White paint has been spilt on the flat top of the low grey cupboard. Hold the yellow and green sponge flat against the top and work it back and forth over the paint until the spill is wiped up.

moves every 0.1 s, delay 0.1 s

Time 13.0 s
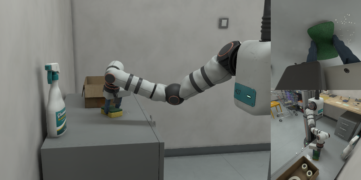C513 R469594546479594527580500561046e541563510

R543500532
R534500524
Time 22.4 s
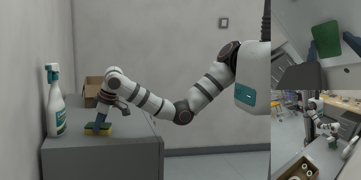C513 R464593485466594504512500599076e542572476

R500495496
R500491494500500500505
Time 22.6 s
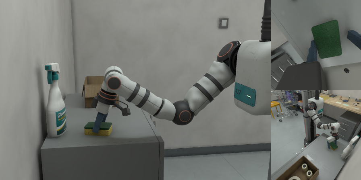C513 R464592484466594504512500599087e542572475

R500482495
R501473497500500500503
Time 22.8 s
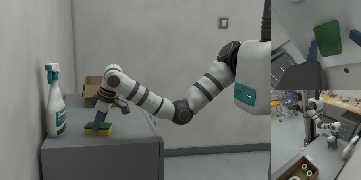C513 R464590483466594504513500599093e541571474

R501467498
R501468499
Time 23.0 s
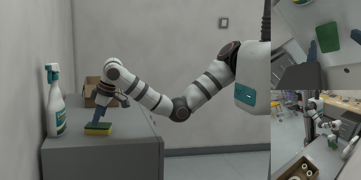C513 R464583483466594504513500599096e539569474

R501476499
R501486500
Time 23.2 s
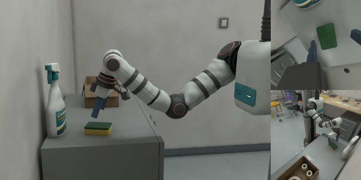C513 R464576483466594504513500599096e536566473

R500493500
hold
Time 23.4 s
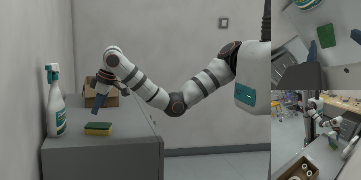C513 R464574483466594504513500599096e535564473

hold
hold
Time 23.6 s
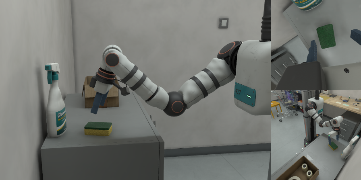C513 R464574483466594504513500599096e535563473

hold
hold
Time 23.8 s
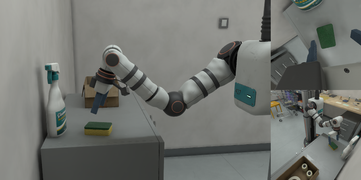C513 R464574483466594504513500599096e535563473

hold
hold
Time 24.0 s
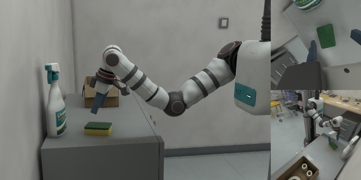C513 R464574483466594504513500599096e535563473

hold
hold
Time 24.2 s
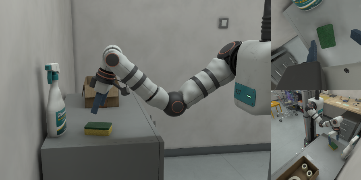C513 R464574483466594504513500599096e535563473

hold
hold
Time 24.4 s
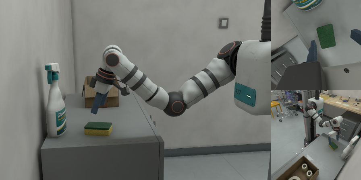C513 R464574483466594504513500599096e535563473

hold
hold
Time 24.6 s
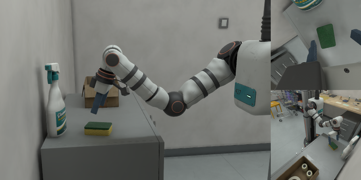C513 R464574483466594504513500599096e535563473

hold
hold
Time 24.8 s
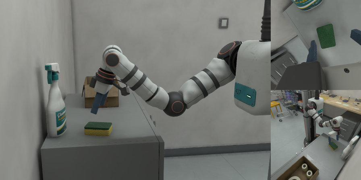C513 R464574483466594504513500599096e535563473

hold
hold
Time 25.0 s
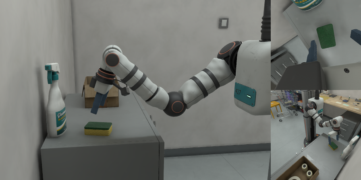C513 R464574483466594504513500599096e535563473

done
